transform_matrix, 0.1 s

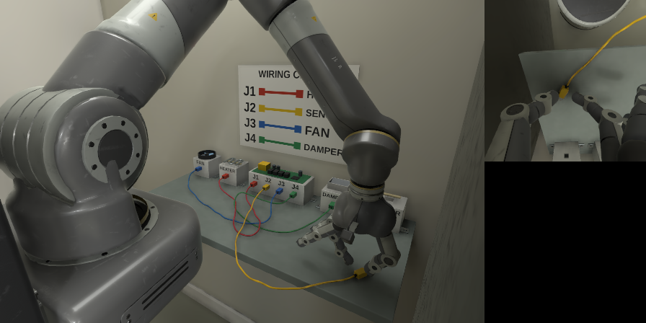R 446 -272 44, 13 -3 -99, 20 98 0, 23, tips 0 -24 176, 30 125 157, 0 23 178, -30 122 160. Base. Camera -107 -310 467, 81 48 -35, 50 -87 -2
matrix: -0.970 0.202 0.133 0.446 0.200 0.979 -0.025 -0.272 -0.135 0.002 -0.991 0.044; gripper: 0.023; thumb: 0.000 -0.024 0.176; index: 0.030 0.125 0.157; middle: 0.000 0.023 0.178; ring: -0.030 0.122 0.160
base: 0.000 0.000 0.000

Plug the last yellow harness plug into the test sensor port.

matrix: -0.970 0.203 0.132 0.446 0.201 0.979 -0.028 -0.272 -0.135 -0.001 -0.991 0.032; gripper: 0.024; middle: 0.000 0.022 0.178; ring: -0.030 0.126 0.156
